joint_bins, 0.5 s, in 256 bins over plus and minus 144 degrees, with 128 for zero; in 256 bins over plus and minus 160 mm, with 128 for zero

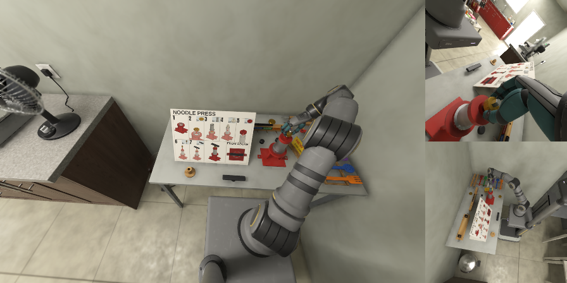R joints 28 38 -8 70 32 99 -135, 446 -169 229, 0 0 -100, -11 99 0, 25, tips 13 18 105, 18 57 106, 4 56 105. Torso joints 574. Base. Head 3 54. Camera 13 162 737, 59 3 -81, 5 -100 0

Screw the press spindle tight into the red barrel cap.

126 111 123 154 140 98 156 22 129 137 126 128 123 126 128 124 127 128 128 128 128 128 128
